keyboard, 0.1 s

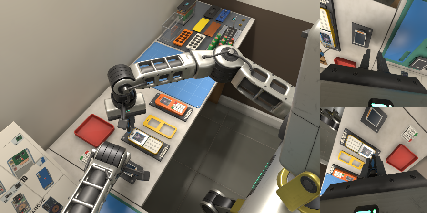R -84 648 424, 0 100 0, -96 0 -28, 16. L -117 698 272, -11 98 18, -47 11 -88, 20. Base. Camera 759, 2 79 61, 100 -3 0

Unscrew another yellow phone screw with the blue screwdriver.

R> e13 x16
